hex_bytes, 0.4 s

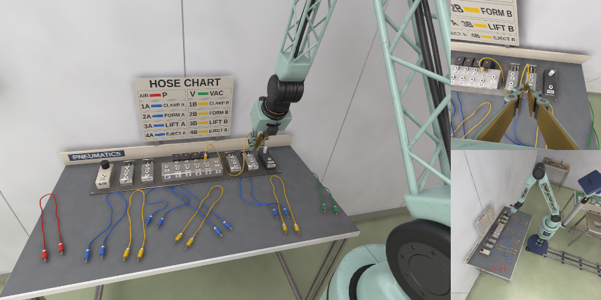R 152 544 854, -12 89 44, 98 3 21, 12. Base. Camera 721, 3 56 83, 100 -5 0

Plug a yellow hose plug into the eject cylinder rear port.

9B88C4B537E8A4C7B9FF8800800800
